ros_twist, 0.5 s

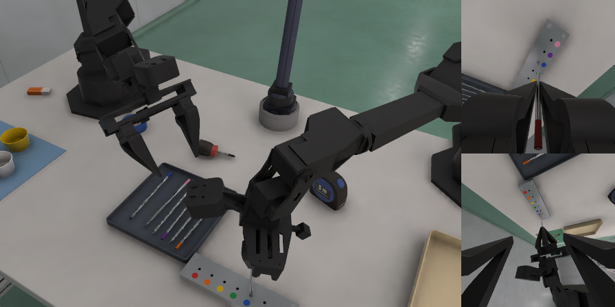R 430 -58 210, 34 61 -72, -87 50 2, 66. L 499 89 109, 7 -19 -98, 96 29 1, 4. Camera 841 185 637, -70 -26 -66, -35 94 0

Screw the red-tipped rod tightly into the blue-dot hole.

right_twist: {linear: {x: 0.000, y: 0.000, z: 0.000}, angular: {x: 0.00, y: 0.00, z: 0.00}}
right_gripper: {position: 0.066}
left_twist: {linear: {x: -0.003, y: 0.000, z: 0.000}, angular: {x: -0.01, y: 0.04, z: -1.63}}
left_gripper: {position: 0.001}
